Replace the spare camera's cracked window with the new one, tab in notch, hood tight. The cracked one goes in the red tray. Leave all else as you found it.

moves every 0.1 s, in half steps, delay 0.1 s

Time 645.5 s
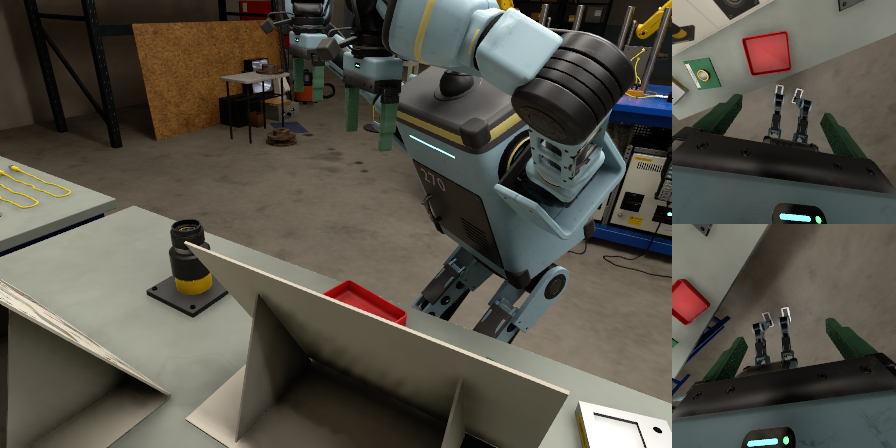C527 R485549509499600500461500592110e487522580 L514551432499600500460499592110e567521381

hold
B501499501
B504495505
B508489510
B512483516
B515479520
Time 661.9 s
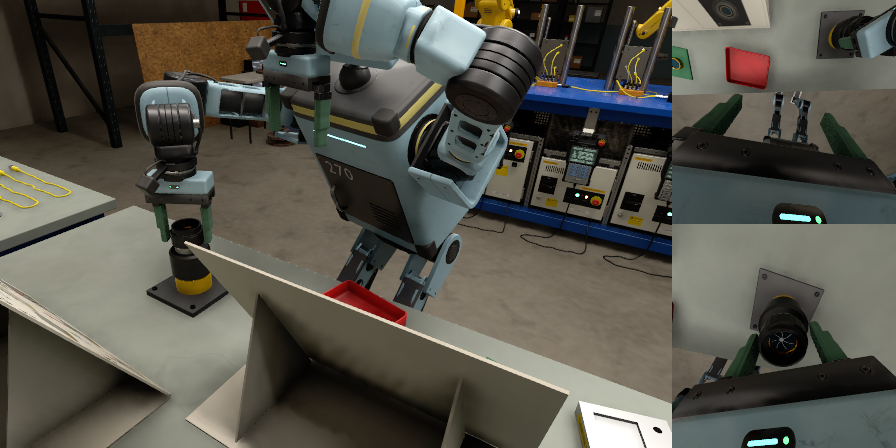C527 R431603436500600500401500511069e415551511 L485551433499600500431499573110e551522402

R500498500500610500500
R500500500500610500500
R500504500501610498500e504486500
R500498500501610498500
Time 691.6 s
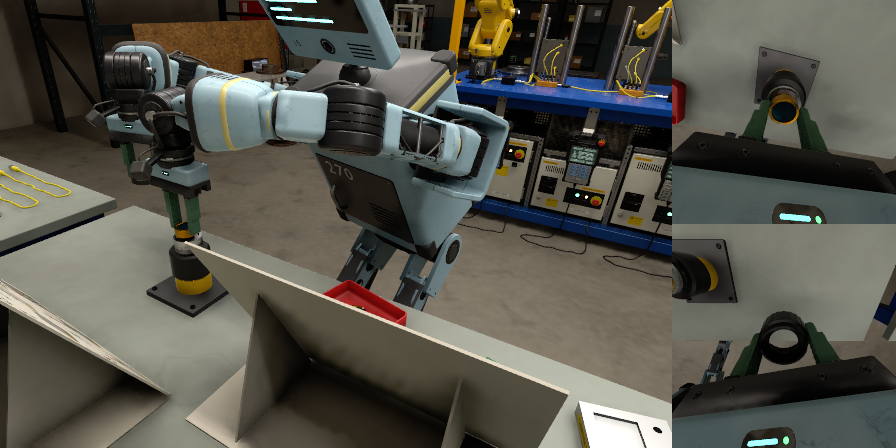C527 R400588476500600500405500533058e399546551 L432597436500600500416500554039e507541417

L501510503
L502510501
hold
L500504500
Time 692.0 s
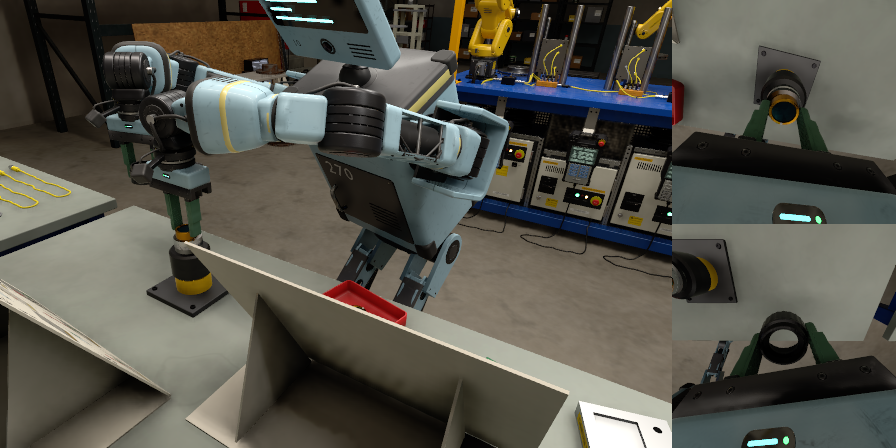C527 R400588476500600500405500533058e399546551 L432598436500600500416500554039e507542417

hold
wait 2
L499502497
hold
L503502499
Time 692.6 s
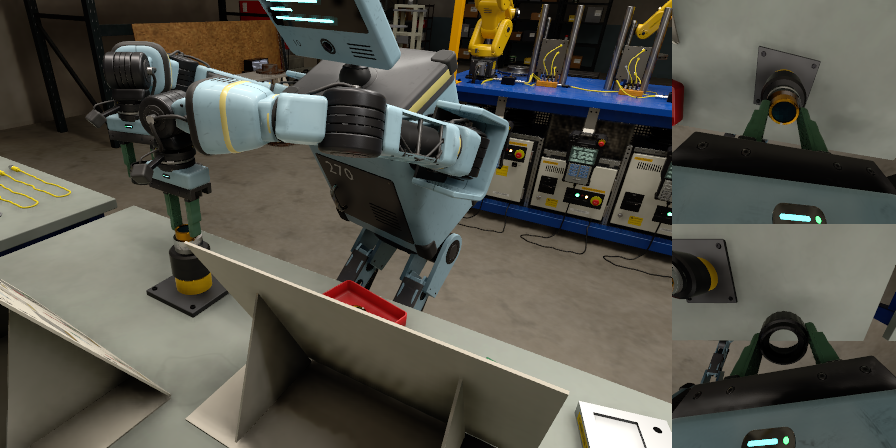C527 R400588476500600500405500533058e399546551 L432598436500600500416500554039e507542417

hold
L504502502
L503500503
L500500504
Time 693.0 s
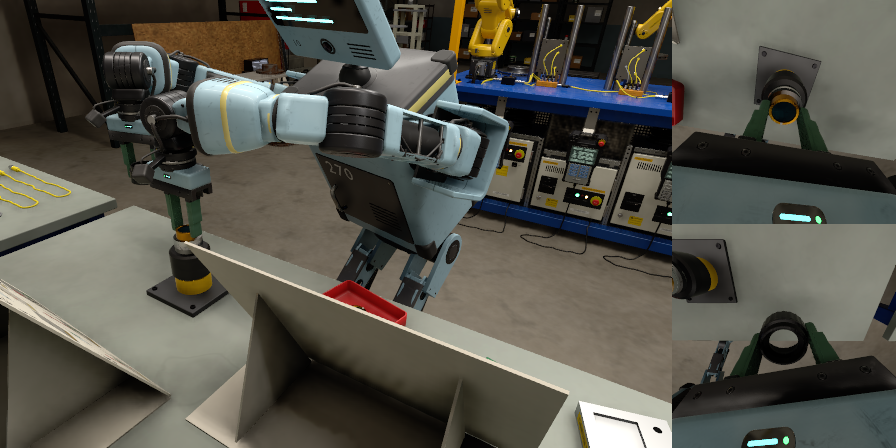C527 R400588476500600500405500533058e399546551 L432599436500600500416500554039e507542416

hold
L497500503
L496500500
hold
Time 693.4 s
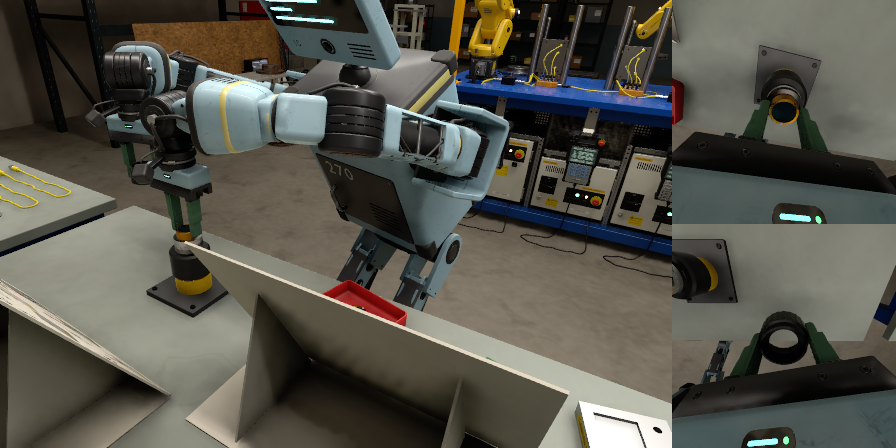C527 R400588476500600500405500533058e399546551 L432599436500600500416500554039e507542417

L496500498
hold
L499500497
hold
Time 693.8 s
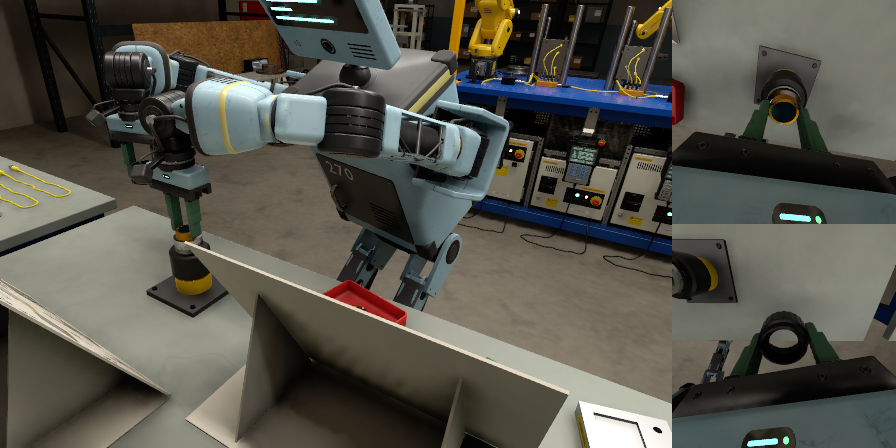C527 R400588476500600500405500533058e399546551 L432599436500600500416500554039e506542417

hold
L500502500
hold
hold
hold
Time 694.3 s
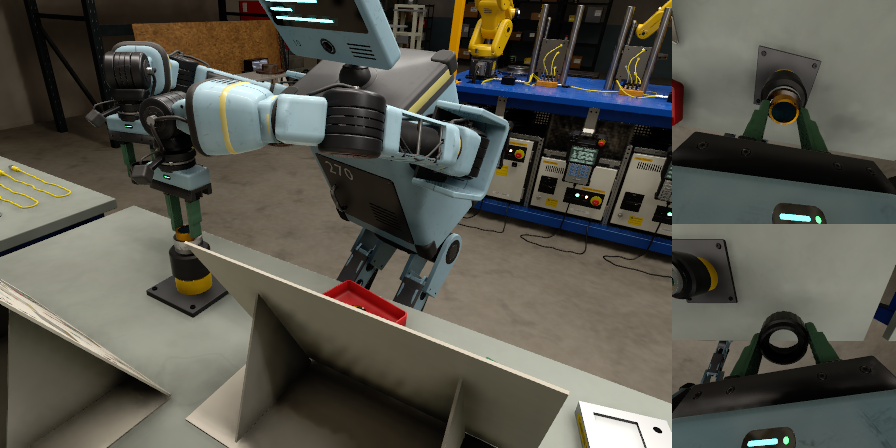C527 R400588476500600500405500533058e399546551 L432599436500600500416500554039e507542416

L500502500
L500506500
L500508500
L500506500
L500504500
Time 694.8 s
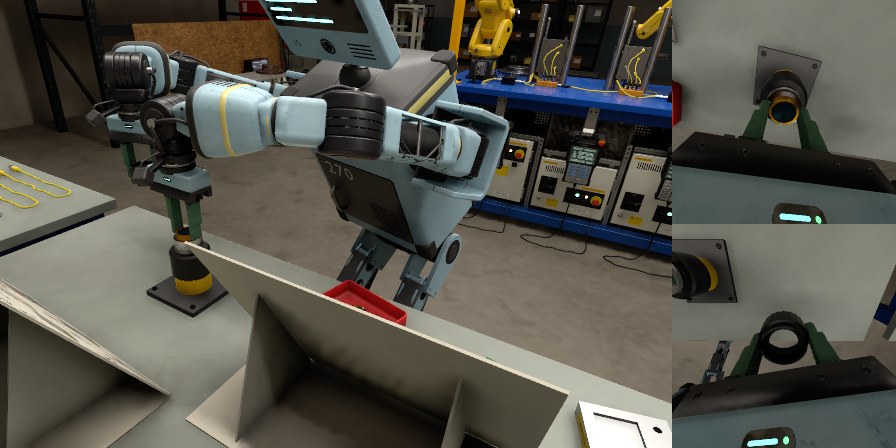C527 R400588476500600500405500533058e399546551 L432600436500600500416500554039e507542416

hold
hold
L500502500
L500500500501500498516
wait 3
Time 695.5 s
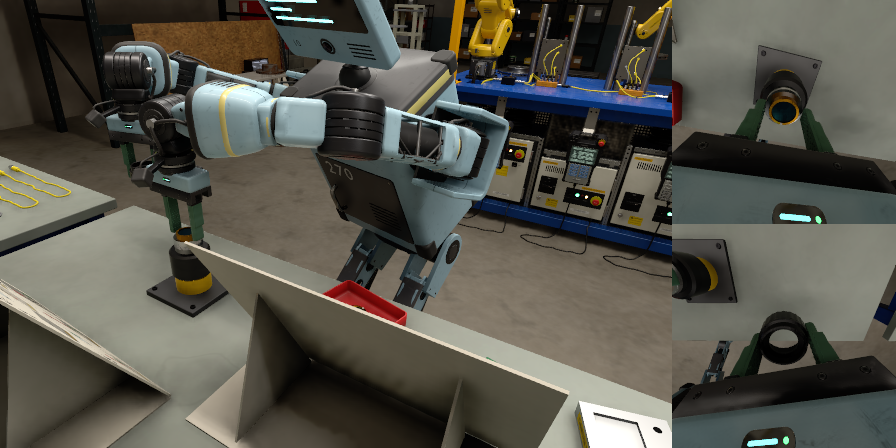C527 R400588476500600500405500533058e399546551 L432600436500600500416500554055e506543416

hold
hold
L503476499
R503500497 L512456497e516472498
R517502481500496500500 L546452489e543464475
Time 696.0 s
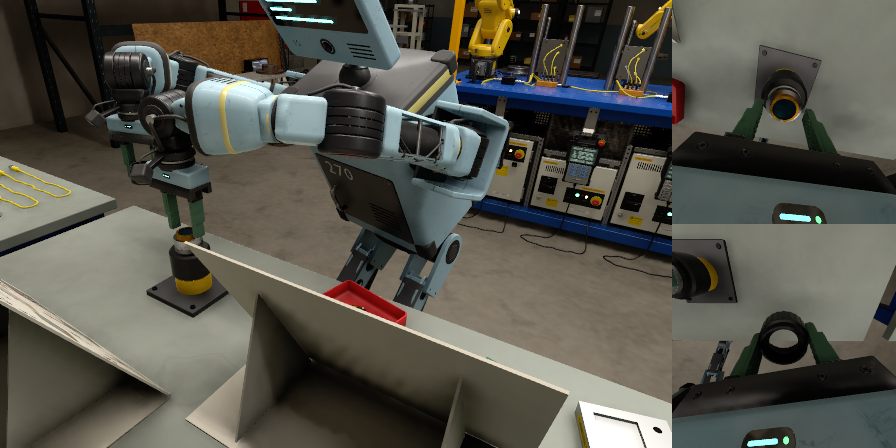C527 R400588476500600500405500533058e399546551 L432596436500600500416500554055e507542416

R532504462500490500500 L580464482e571468452
R549506436500486500500 L600474476e587472444
R560504421500482500500 L605482474e594480445
R567506416500480500500 L609488475500500500500e598486449
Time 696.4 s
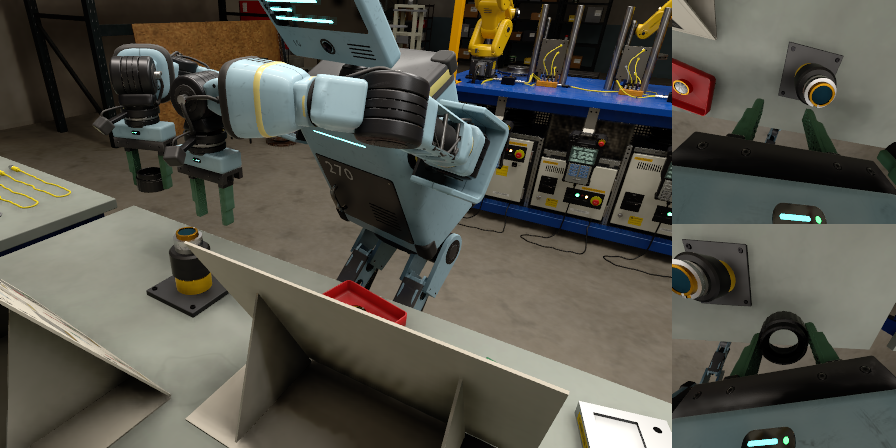C527 R408589465500600500403500525058e401545543 L450589432500600500416500554055e520535408

R567506416498480499500 L608492477e600490456
R567508416498478499500 L609494480e599498462
R566508418500478500500 L607494479e599504467
R560516428499482502500 L598498481e591504476
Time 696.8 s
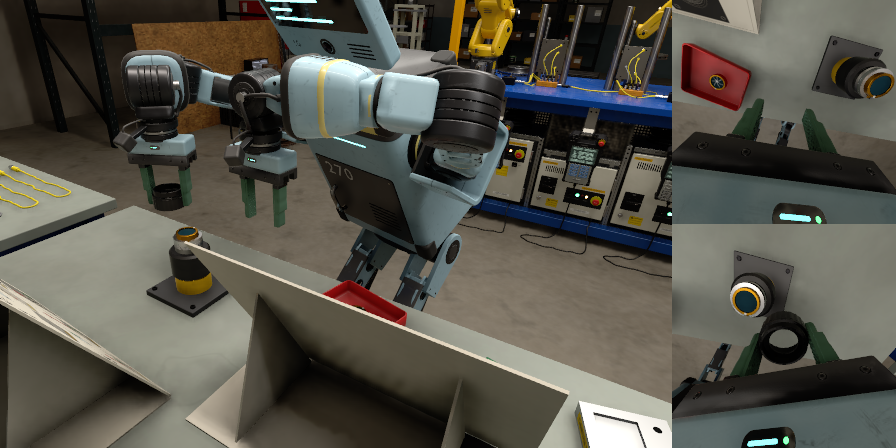C527 R423590447500600500400500509058e408545524 L473588427499600500416499554055e542533398

R546524444497486501500 L581500485
R524532469498490499500 L557500490
R507534488 L535498495
R499528497 L516500498
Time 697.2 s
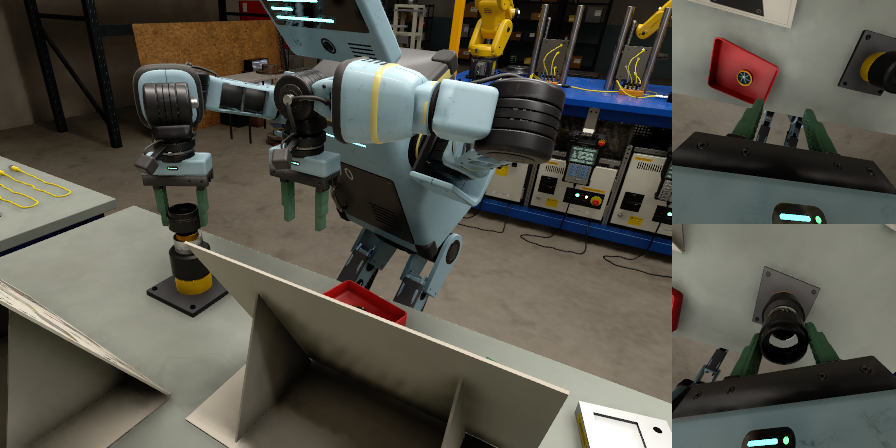C527 R431596437500600499400500499058e416547512 L489587424499600500416499554055e559534394

R499520502
R500512500
R500508500
R500504500
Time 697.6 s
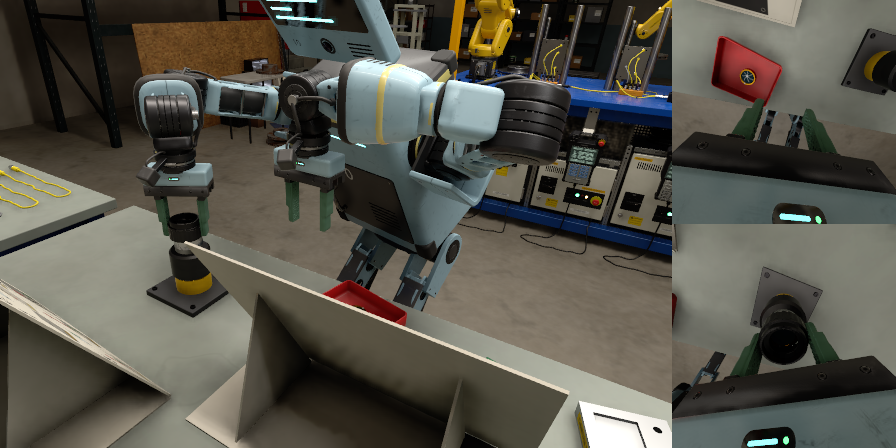C527 R431600436500600499400500499058e415550511 L490587424500600500416500554055e561535394

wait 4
L498500499
hold
hold
hold
R502502501
R503502503
hold
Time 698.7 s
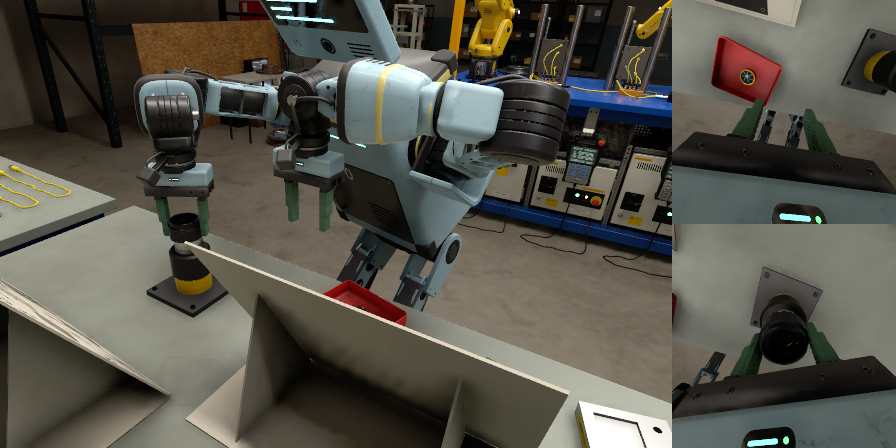C527 R431600437500600499400500499058e415550511 L490587424500600500416500554055e561535394

hold
R500500500
R500502500
hold
hold
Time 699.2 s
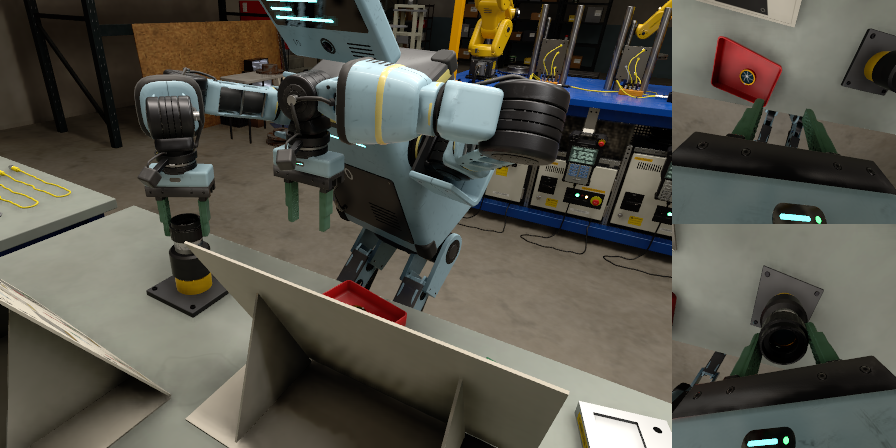C527 R431600437500600499400500499058e415550512 L490587424500600500416500554055e561535394

hold
R500504500
R500508500
R500512500
R500510500
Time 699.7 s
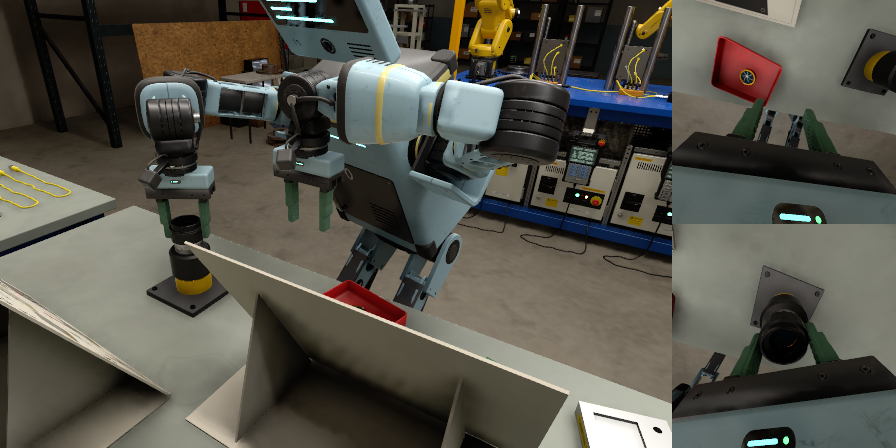C527 R431601437500600499400500499058e415551512 L490587424500600500416500554055e561535394

R500506500
R500502500500506500500
R500502500500546500500
R500502500502588501500
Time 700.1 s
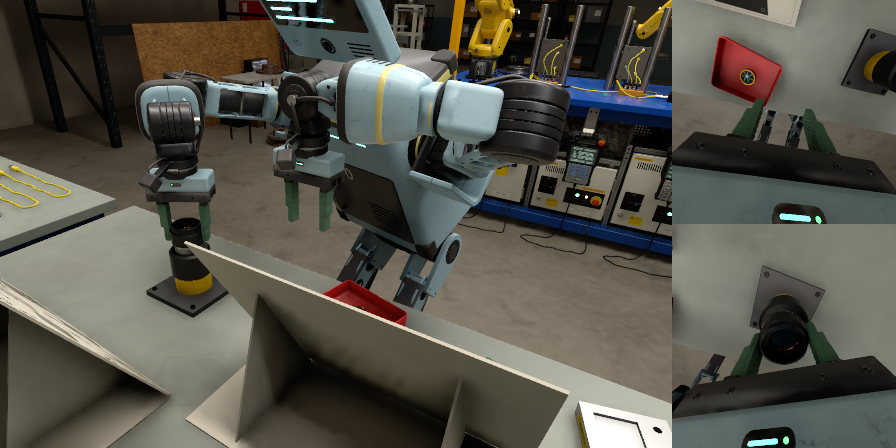C527 R431603437500600499400500501058e414551512 L490587424500600500416500554055e561535394

R500502500503606499500e505486498
R498502499501612498500
R497502501500610500500
R497502501500610500500
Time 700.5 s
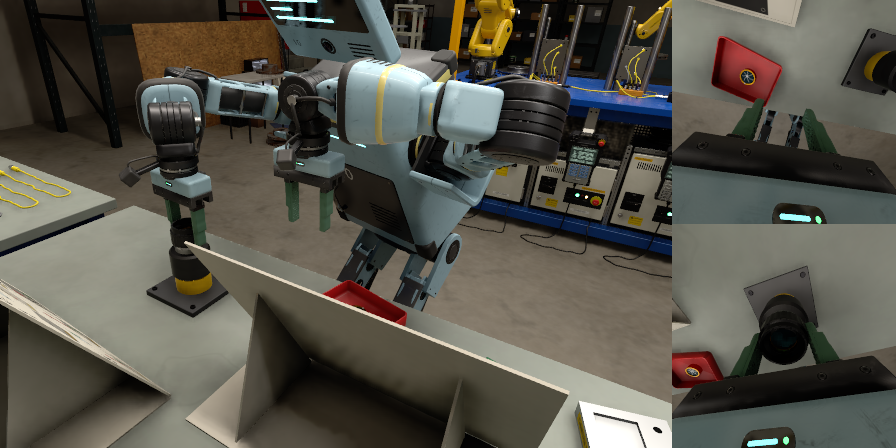C527 R432603437500600499427500568058e415549512 L490587424500600500416500554055e561535394

R497502501501610498500
R497502503501610498500e503484503
R497502503501612498500
R497502503500612500500
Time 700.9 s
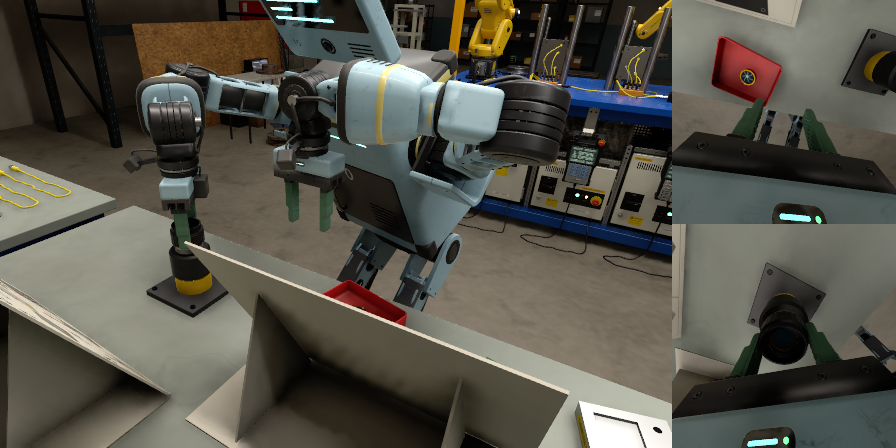C527 R432603436500600499501501600058e416546512 L490587424500600500416500554055e561535394

R496502505502610501500
R496502505503610499500
R496502505503612499500e505484504
R496502505503610499500
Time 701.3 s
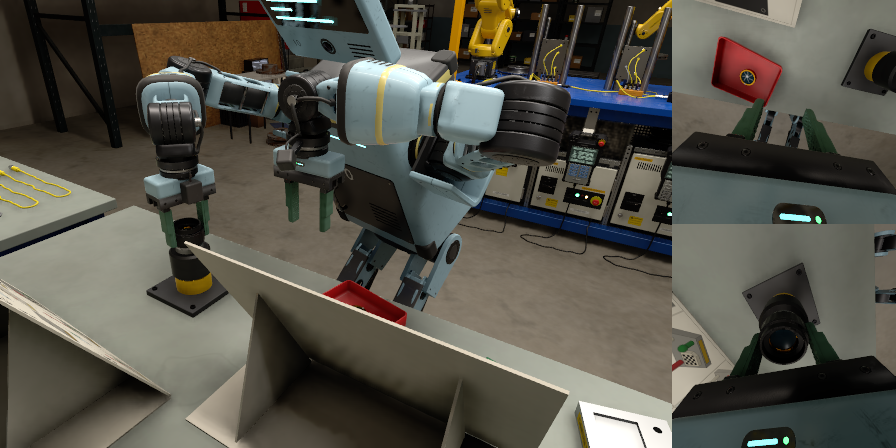C527 R432603436500600499575501566058e417544512 L490587424500600500416500554055e561535394

R498502506503610499500
R497502507503610499500
R497502507503610499500e509480500
R499502506503612499500e512478498
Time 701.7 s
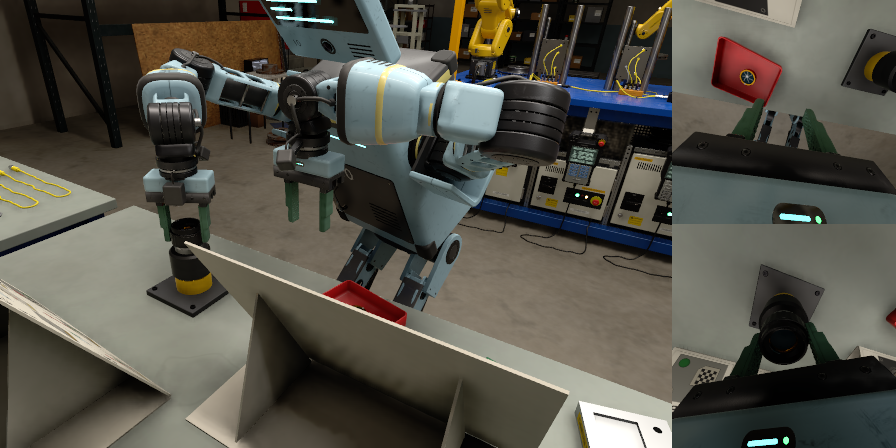C527 R432603436500600499599500490058e418540512 L490587424500600500416500554055e561535394

R499500506503610497500
R499500506502610496500
R499500506501610498500e513476501
R500500504501610498500
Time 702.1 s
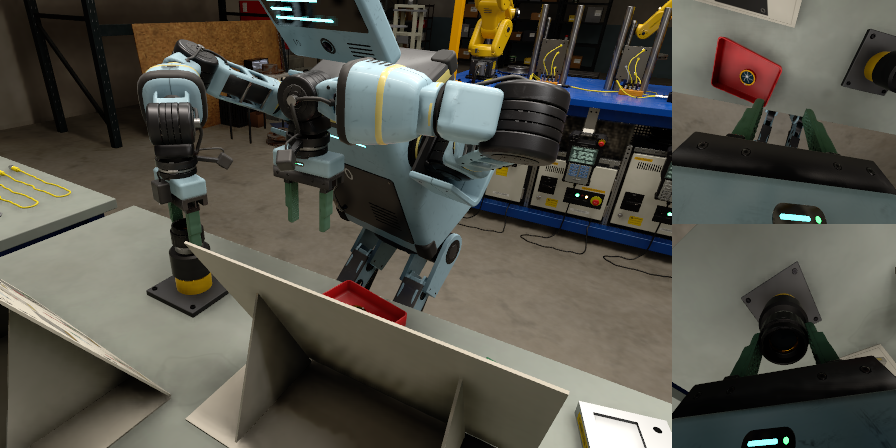C527 R431603436499600499559500419058e421536512 L490587424500600500416500554055e561535394

R500500504501610498500
R500500504501612498500
R501500503501610498500
R499500502501612498500
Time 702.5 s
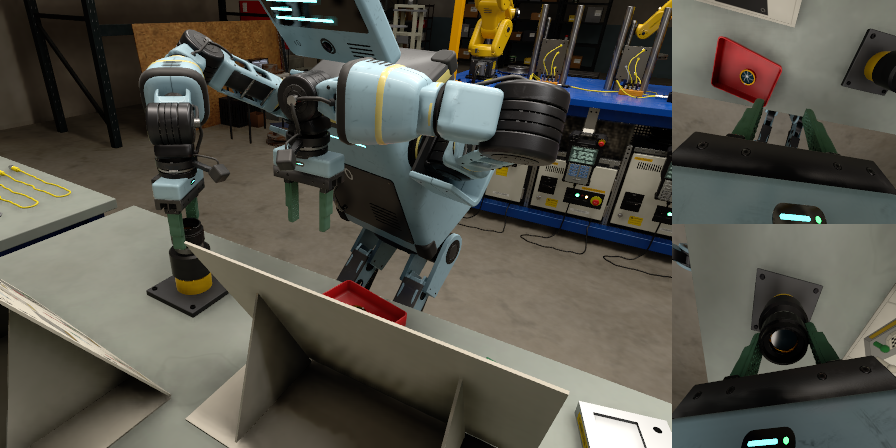C527 R431603436500600500480500402058e424531511 L490587424500600500416500554055e561535394

R499500502501610498500e523474497
R499498502500602500500
R499494502500566500500
R497488501500522500500
